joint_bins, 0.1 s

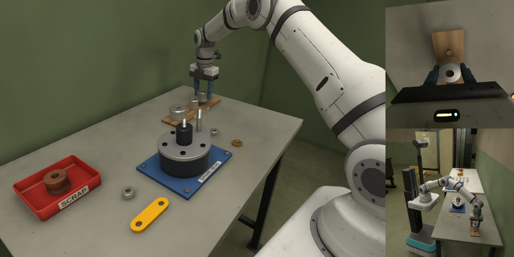R joints 20 57 59 0 64 58, 724 -243 52, 0 -1 -100, -98 -21 0, 52. Torso joints 462. Base. Camera 73 395 432, 64 -57 -52, -66 -75 2

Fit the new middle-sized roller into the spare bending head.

128 122 128 128 134 128 102 128 128 128 128
